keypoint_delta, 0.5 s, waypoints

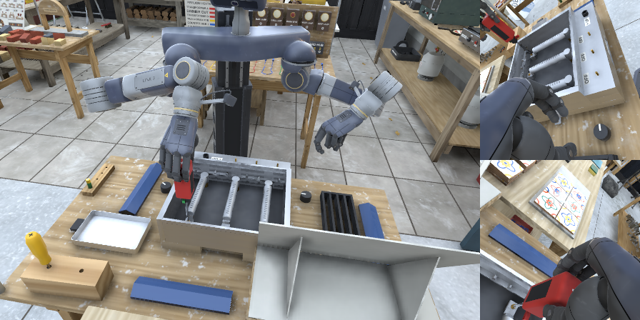R -116 488 588, -4 100 2, -15 2 -99, 36, tips 15 21 124, 21 71 125, 4 72 125, -12 72 121, -28 68 109. L 302 538 782, 0 100 0, 98 0 20, 35, tips 15 -22 124, 24 -72 125, 6 -72 125, -10 -40 66, -21 -39 59. Base. Camera 761, 2 61 79, 100 -4 0

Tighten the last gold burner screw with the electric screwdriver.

R500504500497500487501500516t501537486i499479494m501487495r500495499l500501500 L500500500504499501495499499t500499500i500500500m500500500r500500500l500500499 B500500500
